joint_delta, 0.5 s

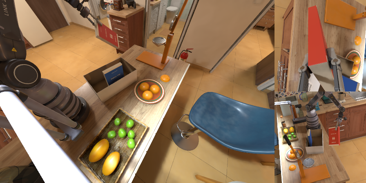R joints -31 39 88 -48 54 33, 506 163 301, 43 -45 -79, 32 -74 59, 24. Camera 40 -461 555, 48 31 -82, 55 -84 0

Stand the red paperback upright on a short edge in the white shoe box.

R583431494731586350477
